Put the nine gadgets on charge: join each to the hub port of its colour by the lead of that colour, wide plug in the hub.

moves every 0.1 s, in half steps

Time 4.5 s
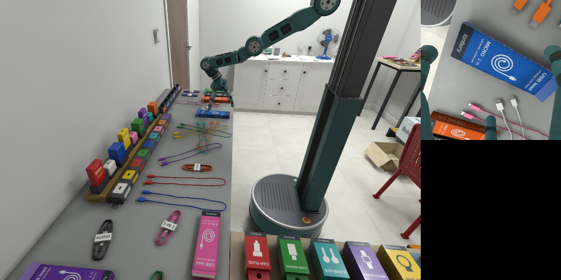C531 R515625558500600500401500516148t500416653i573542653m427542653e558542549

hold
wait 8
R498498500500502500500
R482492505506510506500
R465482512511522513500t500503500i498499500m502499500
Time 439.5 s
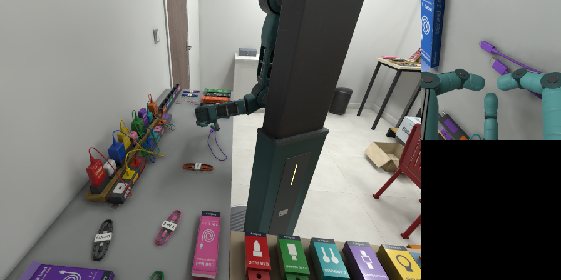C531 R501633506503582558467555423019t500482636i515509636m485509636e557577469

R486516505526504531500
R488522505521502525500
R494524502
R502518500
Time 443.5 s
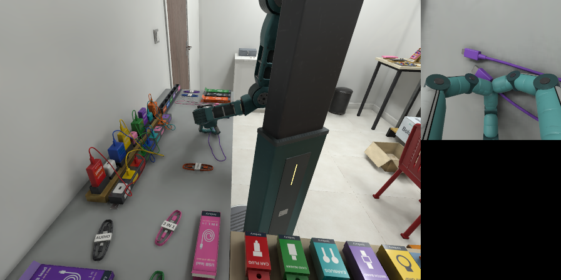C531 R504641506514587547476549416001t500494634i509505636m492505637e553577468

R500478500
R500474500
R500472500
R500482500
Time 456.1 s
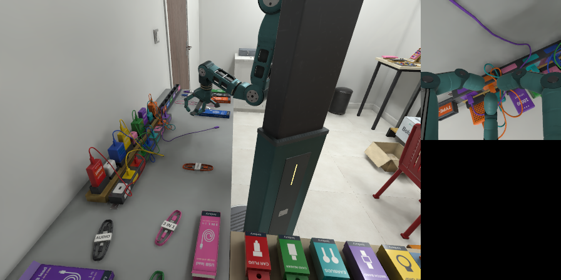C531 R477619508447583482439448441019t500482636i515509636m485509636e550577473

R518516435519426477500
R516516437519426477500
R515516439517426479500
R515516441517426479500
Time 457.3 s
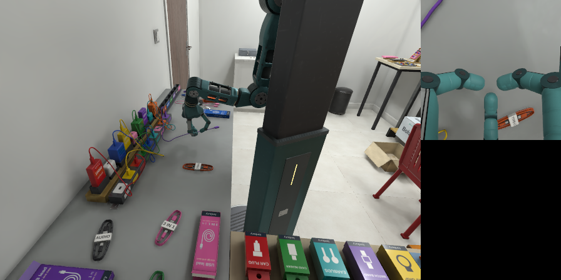C531 R488628474523597497563483425019t500482636i515509636m485509636e551577468

R511512453517426481500
R511510453517426483500
R511510455519426483500
R512510457519428483500
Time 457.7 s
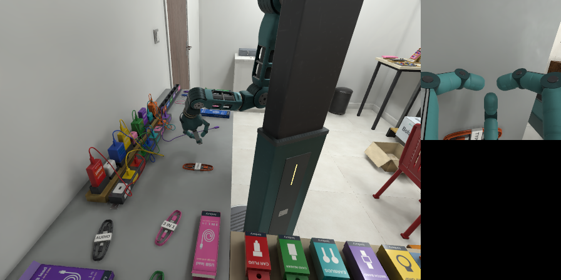C531 R490630465530592526591480464019t500482636i515509636m485509636e551577467

R508510465515440487500
R506506474510456491500
R503504486506478496500
hold
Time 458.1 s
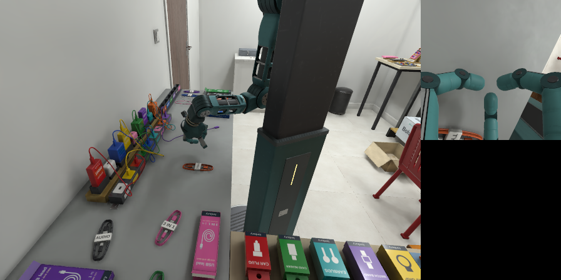C531 R491631461526588540597477488019t500482636i515509636m485509636e552577467

hold
hold
B500500497
B500500487
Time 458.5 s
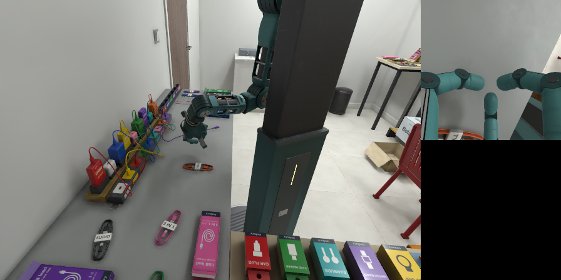C531 R491631462526588539596477487019t500482636i515509636m485509636e552577466

B500500471
B500500455
R502500502 B500500442
B500500432
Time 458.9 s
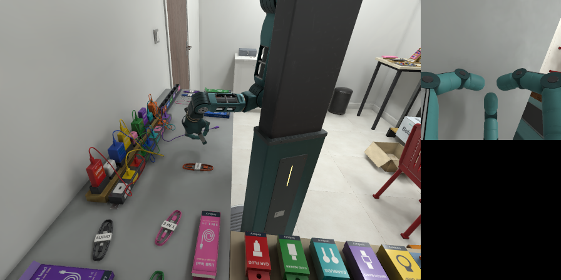C531 R493631471531588535594477474019t500482636i515509636m485509636e554577468

B500500426
B500500423
B500500423
B500500427
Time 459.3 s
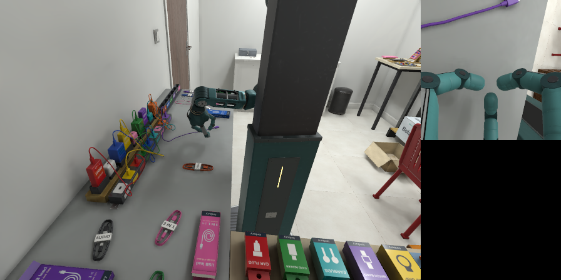C531 R500631486538588528586477455019t500482636i515509636m485509636e558577469

B500500435
B500500445
B500500458
B500500473
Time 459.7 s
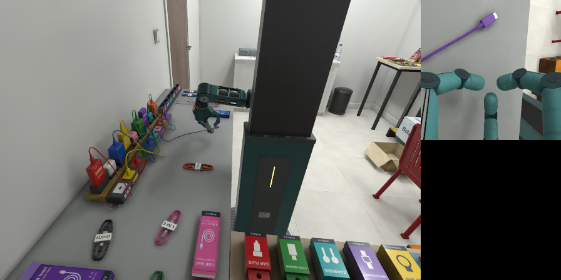C531 R506631495542588522578477442019t500482636i515509636m485509636e561577470

B501500489
R498500500 B510500498
R498500500 B525500501
B539500501
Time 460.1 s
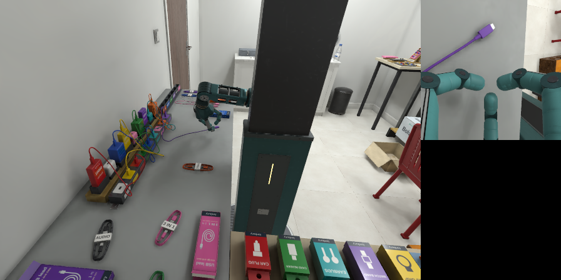C531 R507631500542588522578477441019t500482636i515509636m485509636e562577474

B545500501
B540500501
B527500500
hold
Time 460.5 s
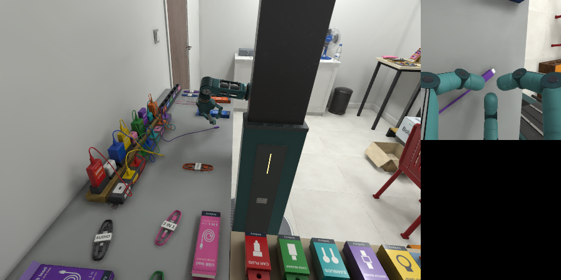C531 R509632518542588521578476442019t500482636i515509636m485509636e564577490

hold
hold
hold
hold
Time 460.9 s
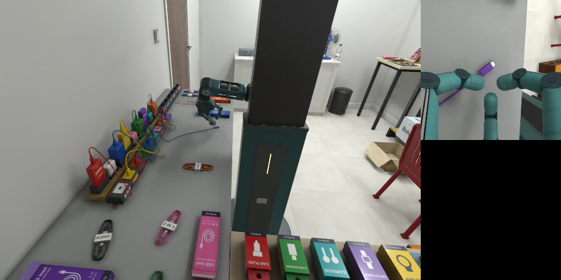C531 R508631514542588522578477442019t500482636i515509636m485509636e564577490

hold
hold
hold
hold
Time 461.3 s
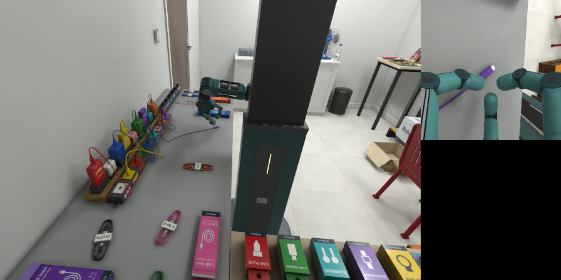C531 R508631515542588521578477442019t500482636i515509636m485509636e564577490

R500510496
R502522500
R502528502500498500500
R500528500500498498500
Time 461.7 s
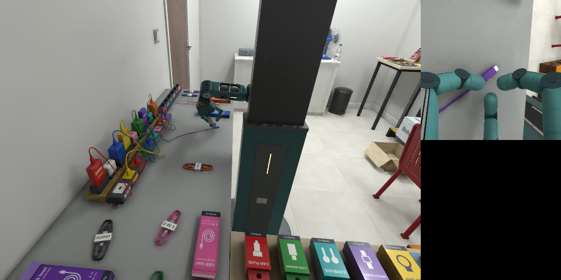C531 R509635515542588522578477442019t500482636i515509636m485509636e564577490

R500528496
R500526496
R500522498
R500516500
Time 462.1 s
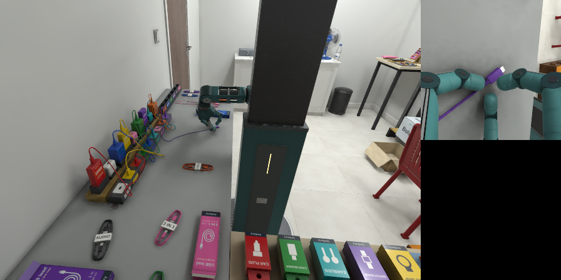C531 R509640515543588522578476442019t500482636i515509636m485509636e563577490

R500510502
R500506502
R500506500
R500506498t500503500i498499500m502499500
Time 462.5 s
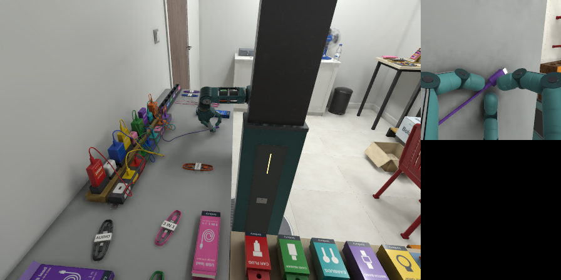C531 R509642515543588522578476442018t500482636i515509636m485508636e563577490

Rt500505500i496498500m504498500
R500506500
Rt500504500i496497500m503498501
Rt500504500i496497500m503498501
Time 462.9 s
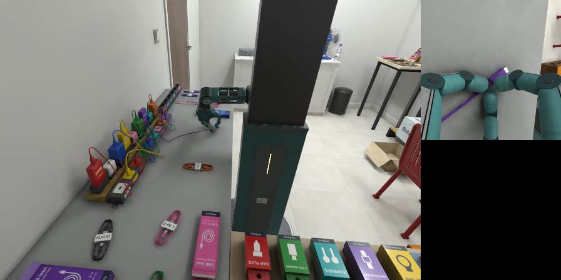C531 R508642514543588521578476443009t500488636i511506637m489506636e563577490

Rt500504500i496497500m503498501
Rt500504500i496497500m504498501
Rt500499500i495497500m499500500
hold
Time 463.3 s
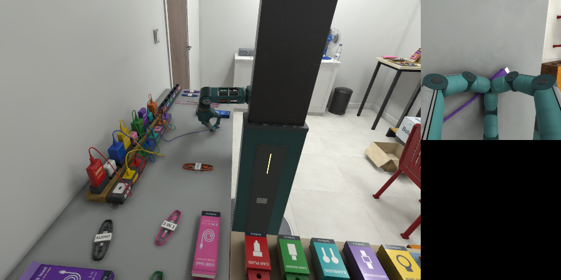C531 R508642515542588522578476443003t500489637i507504637m491505637e563577490

Rt500503498i498499499m503498498
Rt500506497i496498496m507496496
Rt500508496i494496494m510494494
hold
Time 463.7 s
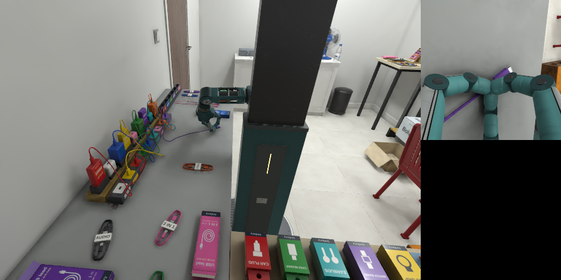C531 R508642515543588522578476442000t500492636i506503635m493504635e563577490

R502502502t500504497i495497496m506497496
Rt500503498i497498498m503498498
hold
hold
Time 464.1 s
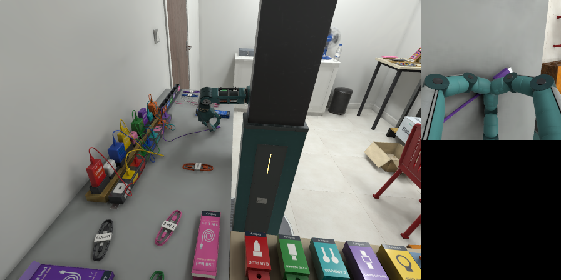C531 R508642515543588522578476442000t500492636i506503635m493504636e563577490

hold
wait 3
R502498502
R502490502
R502484500
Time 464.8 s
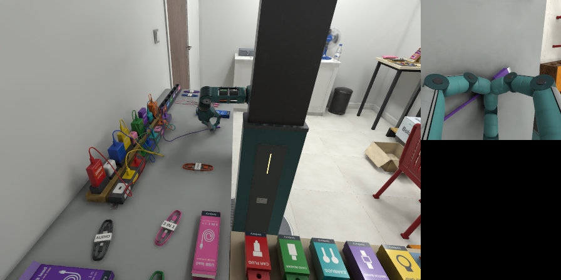C531 R509641515543588522578476442000t500492636i506503635m493504636e563577490

R502478500m504498497
R500474500t500503499m503498498
R500472500t500503498m504498497
R500482500t500504498i496498497m505497497
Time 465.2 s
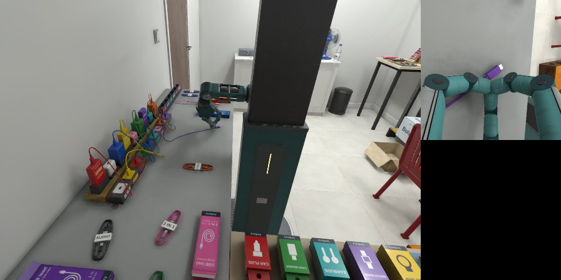C531 R509636515542588522578477442000t500492636i506503635m493504636e564577490

Rt500505497i495497496m506496496
R500500500i494496495m507496495
Rt500506496i493496495m508496494
hold
R500502500t500502497i497498496m504498496
R502504502t500494499i504503499m496502499
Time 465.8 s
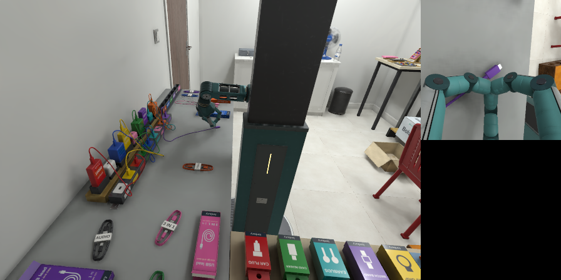C531 R509636515543588522578476442000t500492635i506504635m493504635e564577490

R504504504500502500500t500489501i510506501m491505501
R504504504498504500500
R504504504
R504504504500502500500
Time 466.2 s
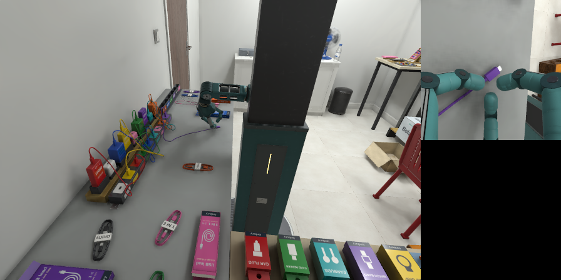C531 R510637516543588520577476441019t500482637i515509636m485509637e564577490

R504504502500502500500
hold
R500502500
hold
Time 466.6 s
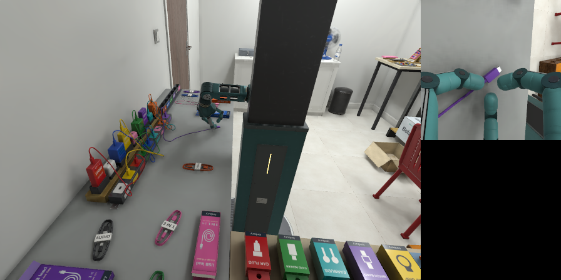C531 R510637516543588520577476441020t500481637i516509636m484509637e564577490

hold
hold
R500510502500502500500
R502520502500504500500
R502520502
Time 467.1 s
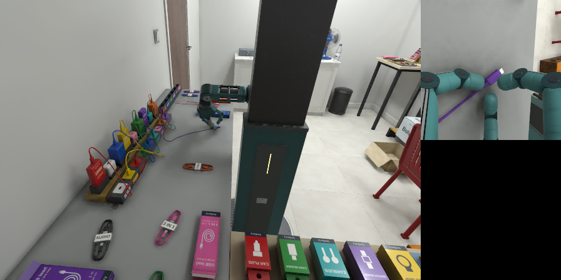C531 R510640516544588519576476439020t500481637i516509636m484509637e564577490

R500514500
R500510500
R500508500
R500506500
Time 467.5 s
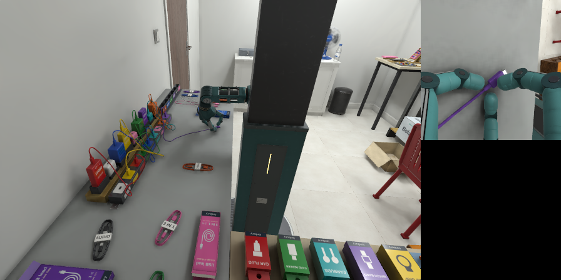C531 R510642516544588519576476439020t500482636i516509636m484509637e564577490

R500506500t500504500i498499500m503498500
R500506500t500505500i496498500m504498500
Rt500505500m504498500
Rt500504500i496498500m504498500
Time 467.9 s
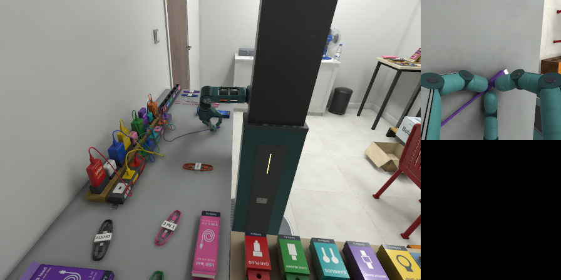C531 R510642516543588519576476439011t500487636i513507636m488507636e563577490

R502504502502500500500t500504500i496498500m504498500
Rt500504500i496498500
R502504502t500504500i496497500m503498501
Rt500499500i496497500m499500501
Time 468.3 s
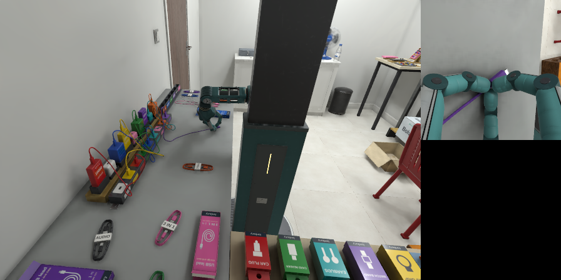C531 R510642516543588519576477439005t500490637i509505637m490506637e563577490

Ri496497500
Rt500499499i495497500
Rt500501499i499500500m501499499
Rt500504498i498499498m505497497
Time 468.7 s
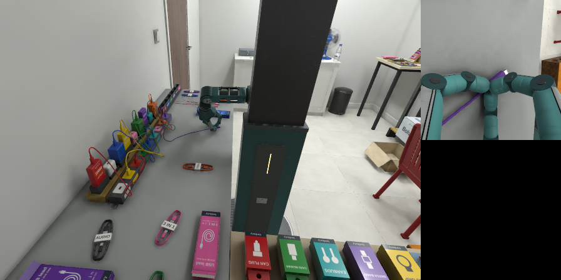C531 R510642516543588520576477439003t500489636i506503636m490506637e563577490

Rt500506497i495497496m508495495
Rt500507495i493496494m509495493
Rm509495493
hold
Ri494496496
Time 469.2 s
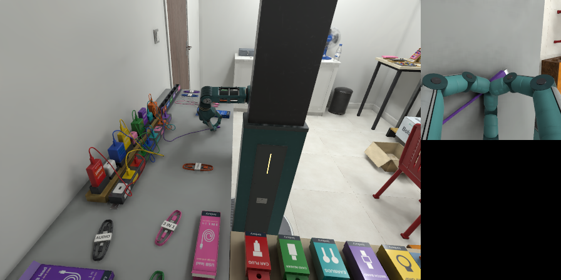C531 R510642516543588519576476439001t500490636i505503634m491505636e563577490

hold
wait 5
R502498502
R502492502
R502484502t500506496i495497497m508496494
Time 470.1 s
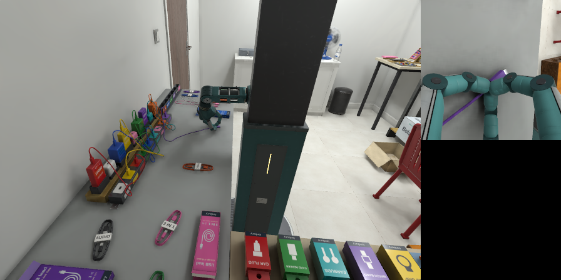C531 R510641516543588520576476439001t500490636i505503634m491505636e564577490

R500478500t500505497i496498498m506496495
R500474500
R500474500
R500482500
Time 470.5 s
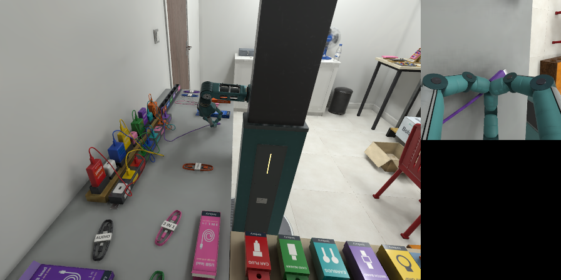C531 R510636516543588520576477439001t500490636i505503634m491505636e564577490

hold
hold
R500500500
R500496500t500506496i495497496m508495494
R496474500t500508495i492495494m511494492
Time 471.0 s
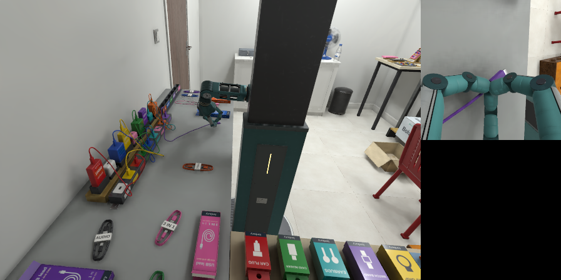C531 R510635516543588520576477439001t500490636i505503634m491505637e564577490

R488448499502500504500t500508494m511494491
R466426500509504514500
R442416499515506525500t500509494m512493491
R424418496518508533500
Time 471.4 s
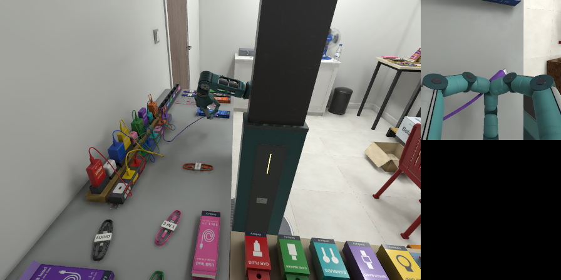C531 R503622516535591524576487436001t500490637i505503635m491505637e562577490

R413428493516508535500t500510493i490494492m513493489
R405438489516508539500i491495493m512493490
R401448488516506541500t500509493
R399456486514506541500i490494492
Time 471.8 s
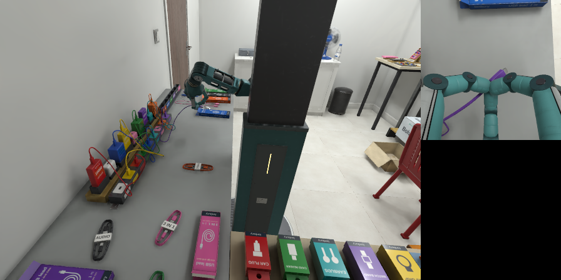C531 R484609515511594534572516433001t500490637i505503635m491505637e553576489

R399462486514504541500i491495493
R397466484513502543500
R395470482511500543500i490494492
R395472480507498544500
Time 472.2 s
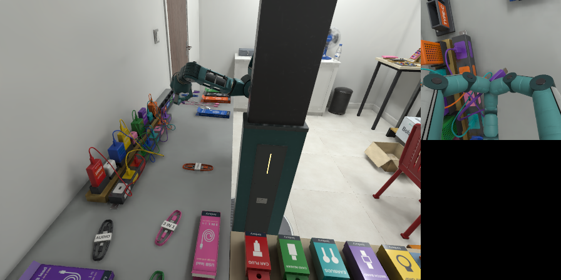C531 R461601512485590542562542433001t500490637i505503635m491505637e544574486

R397474478503498546500i491495493
R397476478497498548500t500510493i490494492m513492489
R399478480489498551500t500511492i488493491m515492488
R405480479477498555500t500512491i487492489m516491486
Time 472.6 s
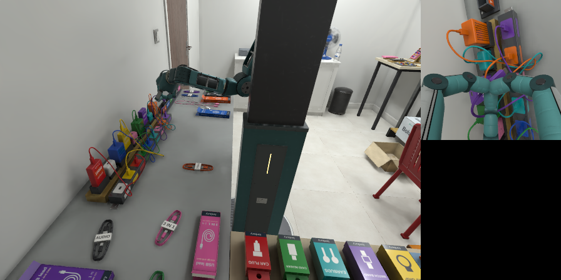C531 R439596507456580540546559433000t500490637i505503635m491505637e537571484

R413484481465500560500
R427490486455504559500t500513490
R439496489449504553500
R457512492460502538500t500511492i488493491m514492488
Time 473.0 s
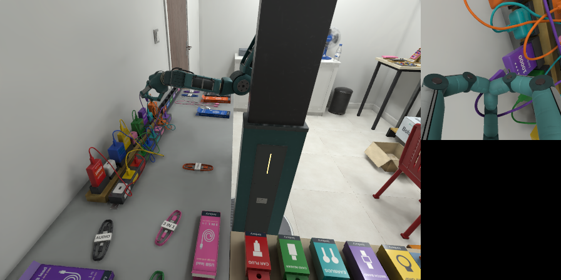C531 R422593503427565520522550416000t500491637i505503635m491505637e534570485

R472524496475502523500t500509493i491495493m512493490
R486520499
hold
hold
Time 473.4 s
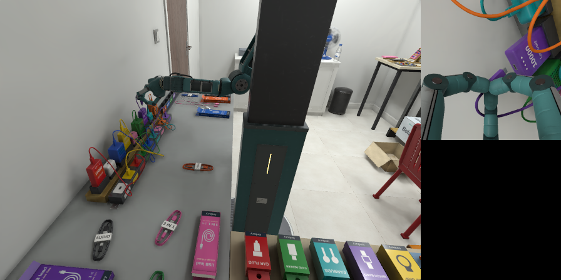C531 R418597503421559514516543411000t500490637i505503635m491505637e533569486

hold
R502506498498498500500
R502512494496496500500
R502516494494494500500
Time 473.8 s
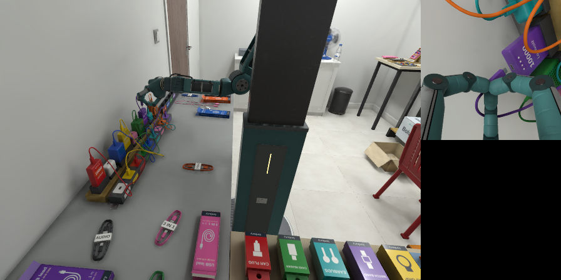C531 R418598502420559511518541411000t500490637i505503635m491505637e533569486

R500514494494494500500
R500512496
R498510496
R496508498
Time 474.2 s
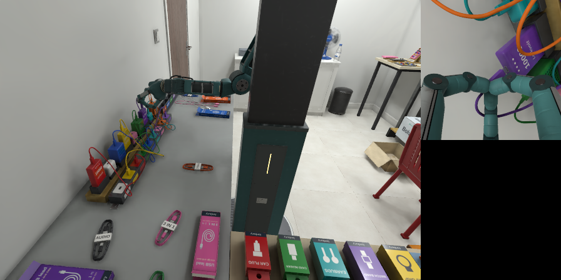C531 R418600501420560509520539410000t500490637i505503635m491505637e534570487

R496504498
R496502498
R498504498
R498506498
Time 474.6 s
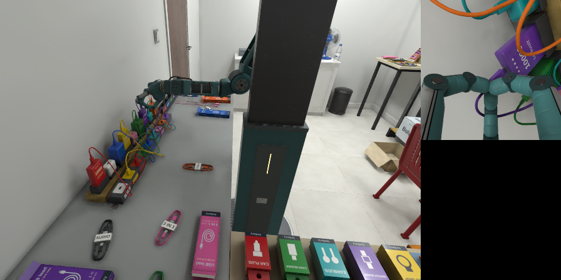C531 R417601501420559509520539410000t500490637i505503635m491505637e533569486

R500508500
R500510500t500511492i489494491m514492488
R500512500t500512491i488493490m515491487
Rt500513490i487492488m516491485
